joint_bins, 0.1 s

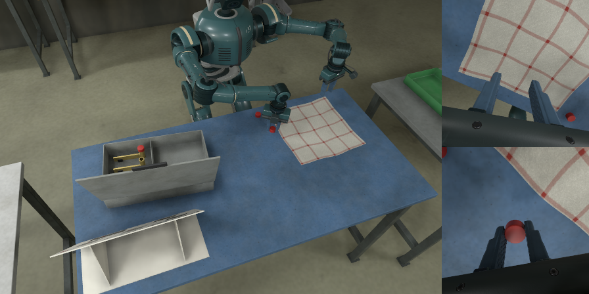R joints 93 14 -100 87 -86 81 -59, 462 -6 70, 0 0 -100, 74 67 0, 27. L joints 85 55 -71 102 -90 104 50, 460 279 168, 1 0 -100, 7 -100 0, 41. Torso joints 354. Base. Camera 1137 -694 1075, -54 33 -77, 51 86 2

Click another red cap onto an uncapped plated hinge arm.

133 136 131 135 132 132 127 0 128 128 128 128 128 128 128 96 128 128 128 128
